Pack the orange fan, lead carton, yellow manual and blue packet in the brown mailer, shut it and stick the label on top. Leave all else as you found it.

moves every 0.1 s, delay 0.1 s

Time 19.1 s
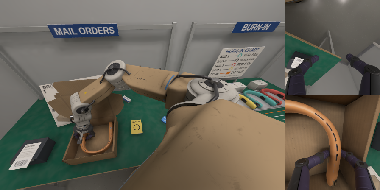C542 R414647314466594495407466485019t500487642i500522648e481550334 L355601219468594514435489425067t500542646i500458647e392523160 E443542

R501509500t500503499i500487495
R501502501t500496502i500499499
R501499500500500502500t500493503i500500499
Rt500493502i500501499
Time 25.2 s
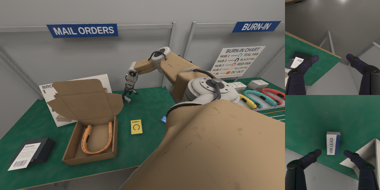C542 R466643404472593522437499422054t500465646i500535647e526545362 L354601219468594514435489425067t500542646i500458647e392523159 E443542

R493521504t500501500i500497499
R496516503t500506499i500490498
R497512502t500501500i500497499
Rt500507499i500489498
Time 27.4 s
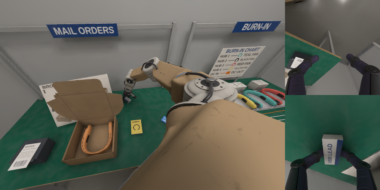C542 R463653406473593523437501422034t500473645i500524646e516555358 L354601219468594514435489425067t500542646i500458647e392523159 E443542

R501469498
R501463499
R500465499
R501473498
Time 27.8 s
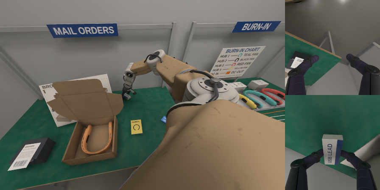C542 R463640406472593523437501423034t500473645i500524646e521547360 L354601219468594514435489425067t500542646i500458647e392523159 E443542

R501484498
hold
R501498499
hold
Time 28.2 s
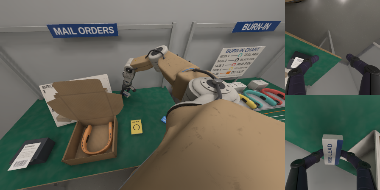C542 R463635406473593523437501423034t500473645i500524646e523543361 L354601219468594514435489425067t500542646i500458647e392523159 E443542

hold
B501503494
B502509485
B503516473
B505522462
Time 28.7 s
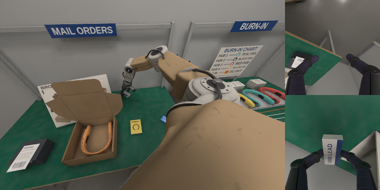C542 R463636406473593523437500423034t500473645i500524646e522543361 L354600219468594513435489425067t500542646i500458647e391523159 E443542

B507528451
B508533442
B509538434
B510542427
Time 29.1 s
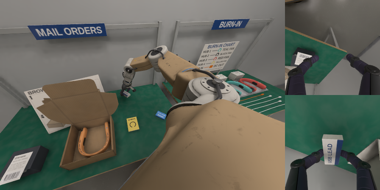C542 R463635406473593523437501422034t500473645i500524646e524543359 L354601219468594514435489425067t500542646i500458647e388523161 E443542

B512545421
B513546419
B513547417
B513548415
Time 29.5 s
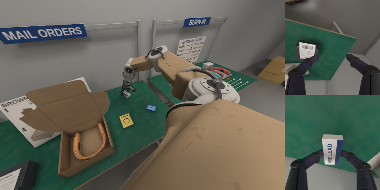C542 R463635406473593523437501422034t500473645i500524646e522543361 L354601219468594514435489425067t500542646i500458647e391523160 E443542

B512547417
B512545421
B511542427
B509538434
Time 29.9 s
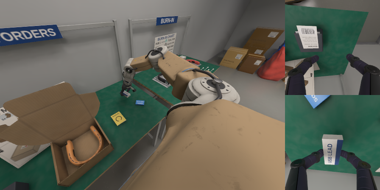C542 R463635406473593523437501422034t500473645i500524646e522543361 L354601219468594514435489425067t500542646i500458647e392523160 E443542

B508533442
B507528452
B505522462
B503516473
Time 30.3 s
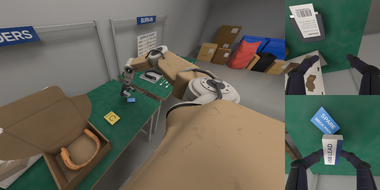C542 R463635406473593523437501423034t500473645i500524646e523543361 L354601219468594514435489425067t500542646i500458647e392523160 E443542

B502509484
hold
hold
hold
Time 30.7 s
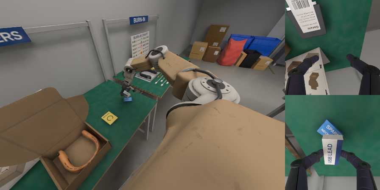C542 R463635406473593523437501422034t500473645i500524646e523543362 L354601219468594514435489425067t500542646i500458647e392523160 E443542

hold
hold
R496495488500499500500
R492493476500497500500
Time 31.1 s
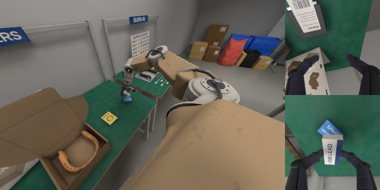C542 R463635406473593523437501422034t500473645i500524646e522543361 L354601219468594514435489425067t500542646i500458647e392523159 E443542

R486490463500496500500
R482488453500495499500
R479487448500494499500
R478486446500494499500
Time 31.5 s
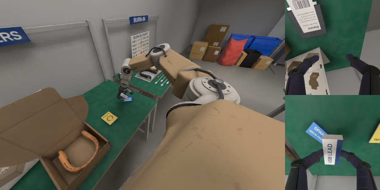C542 R458633392472594522441501419034t500473645i500524646e524540361 L354601219468594514435489425067t500542646i500458647e392523159 E443542

R479487446500494499500e481491495 Le499502503
R478486445500494500500e478489493
R479487447500494500500
R479488447499493499500
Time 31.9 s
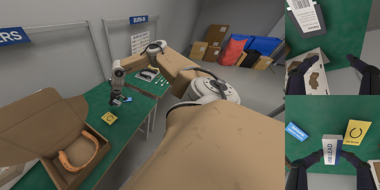C542 R448627370471594520448502415034t500473645i500524646e518537360 L354601219468594514435489425067t500542646i500458647e392523160 E443542

R478489446499491499500
R477490446499490499500
R477492447500488500500e467496483
R476494448500486500500e467497481
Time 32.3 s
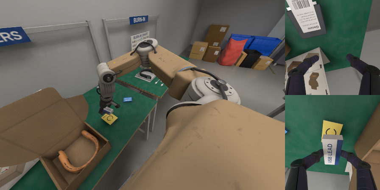C542 R439623349470594516458502409034t500473645i500524646e506535355 L354601219468594514435489425067t500542646i500458647e392523160 E443542

R476496449499484500500e468497479
R474498448499482500500
R474500450499481501500
R472500449499479501500
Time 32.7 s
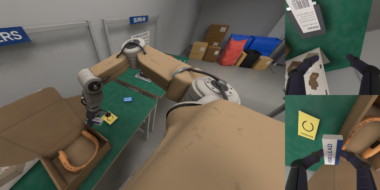C542 R429622327467594509479502402034t500473645i500524646e493533347 L354600219468594514435489425067t500542646i500458647e392523160 E443542

R473501451499479501500
R474502454499479501500
R480502463499483501500
R486501474499488501500
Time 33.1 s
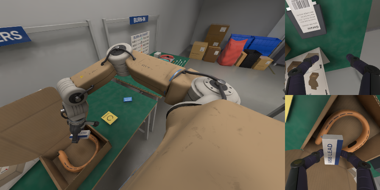C542 R417623307466594498509501400034t500473645i500524646e482535336 L354600219468594514435489425067t500542646i500458647e392523160 E443542

R494499486499493501500
R499498496
hold
hold
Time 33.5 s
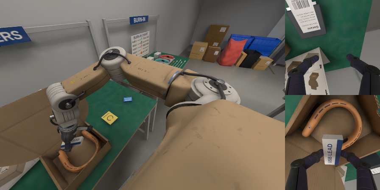C542 R413623299466594493521500402034t500473645i500524646e479536332 L355600219468594514435489425067t500542646i500458647e392523160 E443542

hold
hold
R502499501
R502500502
hold
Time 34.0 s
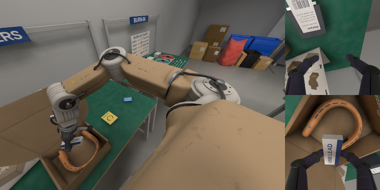C542 R413623299465593493521500402034t500473645i500524646e479536332 L354600219468594514435489425067t500542646i500458647e392523160 E443542

hold
R502498500
hold
R502503500e498500497
R502512500
R502524501
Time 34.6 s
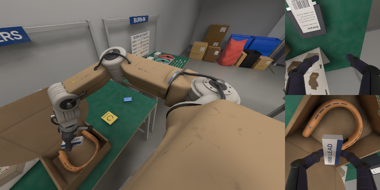C542 R413624300465593492521500402034t500473645i500524646e479536332 L354600219468594514435489425067t500542646i500458647e392523160 E443542

R503535501
R503539500500500501500
R503538500
R503530500
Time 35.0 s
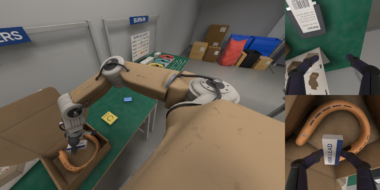C542 R413638300465594492521500402034t500473645i500524646e478545331 L354601219468594514435489425067t500542646i500458647e392523160 E443542

R503523500
R502518501
R501516501
R502511500t500507498i500489497
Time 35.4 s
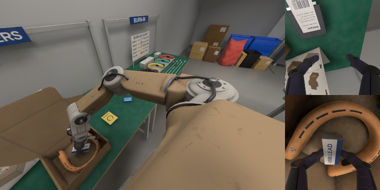C542 R413649300465593493521500402034t500473645i500524646e478553329 L355601219468594514435489425067t500542646i500458647e392523160 E443542

R502505500t500501500i500499500
Rt500498500i500502500
Rt500496500i500504500
Rt500494500i500507500
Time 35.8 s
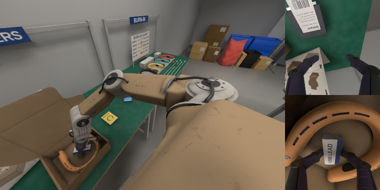C542 R413652300465593493521500402037t500472646i500526646e478555328 L354601219468594514435489425067t500542646i500458647e392523160 E443542

Rt500494500i500507500
Rt500497500
hold
Ri500501501
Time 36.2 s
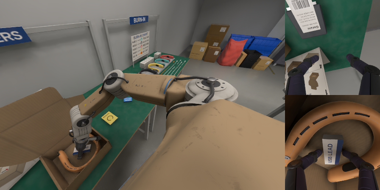C542 R413652300465593493521500402050t500466646i500533646e478555328 L354601219468594514435489425067t500542646i500458647e392523160 E443542

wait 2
R502488500
R502477500
R501465500e498475505
R502459500500501500500
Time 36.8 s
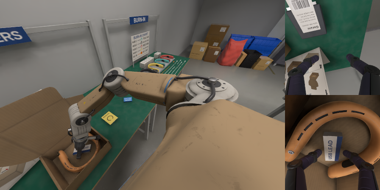C542 R413648300465593493521500402051t500466646i500533647e478553329 L355601219468594514435489425067t500542646i500458647e392523160 E443542

R504452503501502500500
R506450508501503500500t500494501i500506500
R514456522501508500500t500482501i500518500
R522469536501513500500t500482500i500518499
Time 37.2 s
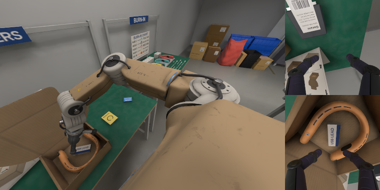C542 R414630301464593495518501402052t500465646i500534647e480540334 L355601219468594514435489425067t500542646i500458647e392523160 E443542

R527480545502517500500i500514499e523483524
R529486548502519499500
R529493549501520498500
R529500549500521497500
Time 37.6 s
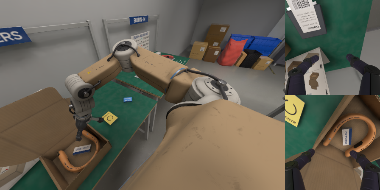C542 R423620318463593505496504400087t500448646i500552646e489532343 L354601219468594514435489425067t500542646i500458647e392523160 E443542

R529507548499522497500
R529513546498523496500
R527518544496523495500
R526521541495523495500
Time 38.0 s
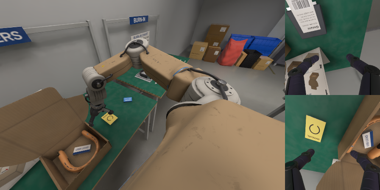C542 R434623337470594513467503406088t500447646i500552646e499534351 L354601219468594514435489425067t500542646i500458647e392523160 E443542

R520517531496517496500e508509504
R515513523498513497500e503505502
R508506512
hold
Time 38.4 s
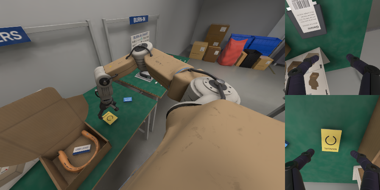C542 R443631352480597515442500418088t500447646i500552646e504538354 L354600219468594514435489425067t500542646i500458647e392523159 E443542

R502499499500500500500
R501498499
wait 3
R501499499
R501499498
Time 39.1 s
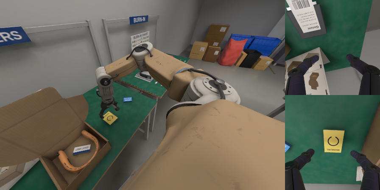C542 R444631352480597515442500419088t500447646i500552646e504538354 L354601219468594514435489425067t500542646i500458647e392523160 E443542

hold
R501498499
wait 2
R499508501
R496519503
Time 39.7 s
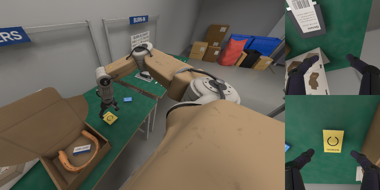C542 R443631352480597515442500419088t500447646i500552646e504538354 L354601219468594514435489425067t500542646i500458647e392523160 E443542

R494531505
R492535505
R494531505
R495525503t500504500i500498500
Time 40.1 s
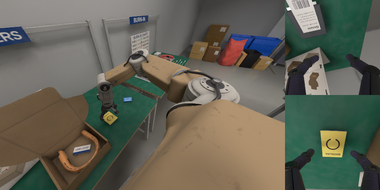C542 R441642354481597514442500419088t500447646i500552646e500545352 L354601219468594514435489425067t500542646i500458647e392523160 E443542

R497519502500500501500t500508501i500493501
R498515502t500504500i500496500
R499509501t500504500i500494500
R500503500t500507500i500489500
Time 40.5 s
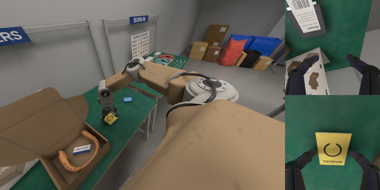C542 R439652355480597514442500419078t500453646i500548647e497552349 L354601219468594514435489425067t500542646i500458647e392523160 E443542

Rt500498500i500501500
Rt500496500i500499500
Rt500499500i500494500
Rt500507500i500485499
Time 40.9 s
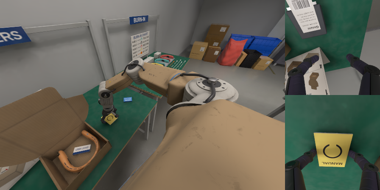C542 R438653355480597514442500419076t500453646i500546647e497553349 L354601219468594514435489425067t500542646i500458647e392523160 E443542

Rt500513499i500480498
Rt500502500i500498500
Rt500507499i500492499
Rt500511499i500485498
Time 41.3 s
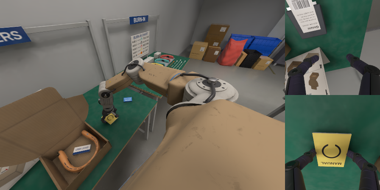C542 R438653355480597514442500419071t500453646i500541647e497553349 L354601219468594514435489425067t500542646i500458647e392523160 E443542

Rt500512499i500483497
Rt500513499i500481497
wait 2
R501490500
R501480500
R501467499500499500500
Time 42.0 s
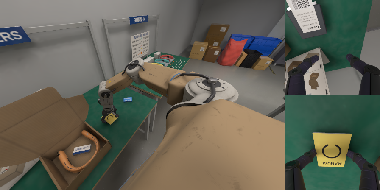C542 R438652355480597514442500419070t500454646i500541646e497552349 L354601219468594514435489425067t500542646i500458647e392523160 E443542

R502460496499498500500e502473505
R501456486499491501500e505471506
R500457473499482502500e508473506
R501461462499475503500e509477505
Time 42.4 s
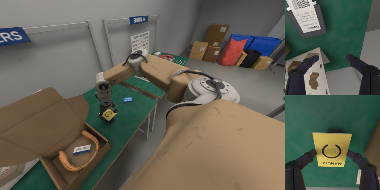C542 R438635352478597512449499414070t500454646i500541646e501539353 L354601219468594514435489425067t500542646i500458647e392523159 E443542

R499465456499470503500
R495472453499468503500
R491480454499468502500
R484486453499467501500
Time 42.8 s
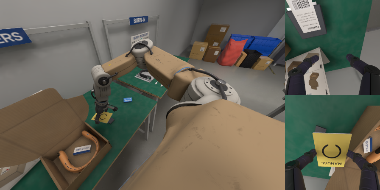C542 R437624337471596502482497402070t500454646i500541646e503534354 L354602219468594514435489425067t500542646i500458647e392524160 E443542

R478493453500467500500
R473500455501469499500
R469504456502469499500e459500465
R467509459502471499500e458503458
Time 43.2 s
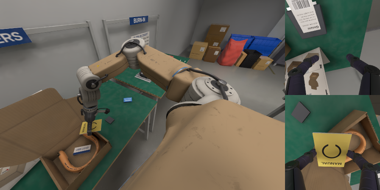C542 R428621317473596489528497404070t500454646i500541646e492533346 L354602219468594514435489425067t500542646i500458647e392524160 E443542

R468511462503473498500
R474509470502478499500
R482506479502485500500
R492503491501493500500
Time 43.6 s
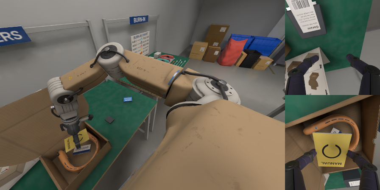C542 R415625302481597484562499422070t500454646i500541646e477533329 L355601219468594514435489425067t500542646i500458647e392523160 E443542

hold
R502499500500500501500
hold
hold
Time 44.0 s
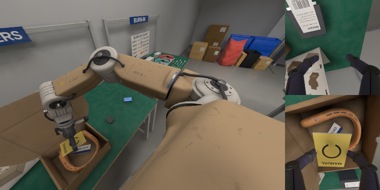C542 R413626300482597483567499426070t500454646i500541646e475534325 L355601219468594514435489425067t500542646i500458647e392523160 E443542

hold
hold
R502499501
R503499502
hold
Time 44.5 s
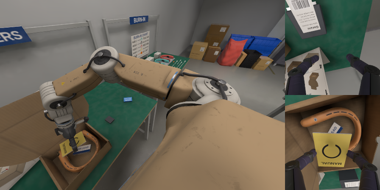C542 R413626299482597483567500426070t500454646i500541646e475534325 L355601219468594514435489425067t500542646i500458647e392523160 E443542

hold
hold
R502510500
R502523500
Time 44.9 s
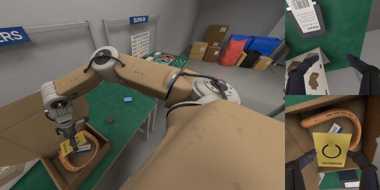C542 R413626300482597483567500426070t500454646i500541646e475534326 L355601219468594514435489425067t500542646i500458647e392523160 E443542

R501535500501500500500
R501540501
R502535500
R502526500
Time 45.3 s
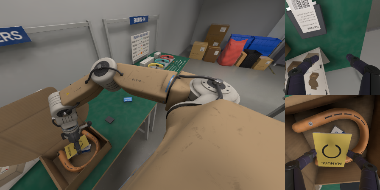C542 R413639300483597484567500426070t500454646i500541646e473544322 L355601219468594514435489425067t500542646i500458647e392523160 E443542

R502520501
R502517501t500510500i500486499
R502509500t500503500i500495500
Rt500499500i500501500
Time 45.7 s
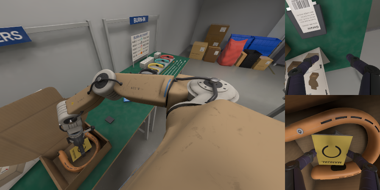C542 R413649300482597484567500426070t500454646i500541646e473551319 L355601219468594514435489425067t500542646i500458647e392523160 E443542

Rt500497500i500503500
Rt500495500i500505500
Rt500492500i500510500
Rt500496500i500508500
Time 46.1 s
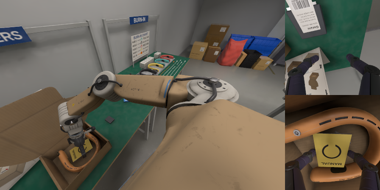C542 R413650300482597484567500426078t500450646i500545647e473552319 L355601219468594514435489425067t500542646i500458647e392523160 E443542

Rt500499500i500505500
Rt500502500
hold
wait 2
R502488500
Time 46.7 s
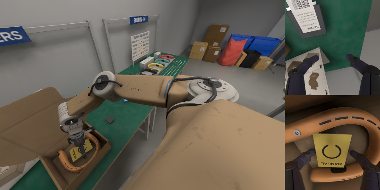C542 R413650300482597484567500426086t500448646i500551647e473552319 L355601219468594514435489425067t500542646i500458647e392523160 E443542

R502476500
R502465501
R503458501500501499500
R506452506500503499500
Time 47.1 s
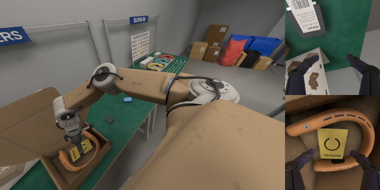C542 R413640300482597484567501425086t500448646i500551647e473546322 L355601219468594514435489425067t500542646i500458647e392523160 E443542

R512453512501507499500t500498500i500501500e509464516
R523464526503514499500
R532480537505519498500t500499500
R537490543506522498500i500501500
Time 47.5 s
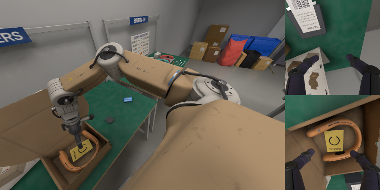C542 R421624310481598492552503415088t500447646i500552647e481532334 L355601219468594514435489425067t500542646i500458647e392523160 E443542

R537493544506524498500
R537494544506524498500
R537494544506524497500
R537495545506525498500
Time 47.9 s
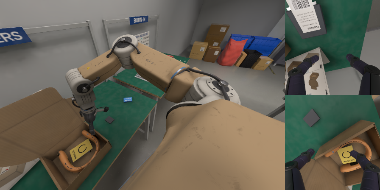C542 R433622326482598505526509404088t500447646i500552647e488529342 L354601219468594514435489425067t500542646i500458647e392523160 E443542

R535496546505526499500e523496517
R533498547504528500500e522497515
R532500548504530502500
R530503549504532503500
